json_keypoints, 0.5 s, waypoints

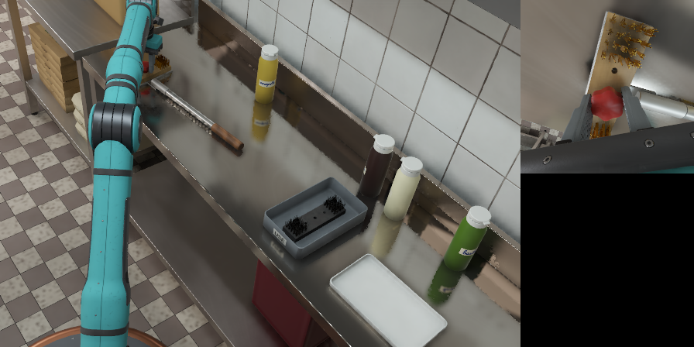R 388 907 45, 0 0 -100, 81 -59 0, 37. Camera 39 -733 1210, 32 64 -70, 93 -36 10
{"arm": {"points": [388.0, 906.1, 165.1, 365.0, 923.3, 45.2, 410.9, 889.8, 45.0]}}

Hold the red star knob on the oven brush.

{"arm": {"points": [388.1, 906.5, 164.4, 382.5, 929.4, 44.5, 393.8, 883.8, 44.4]}}
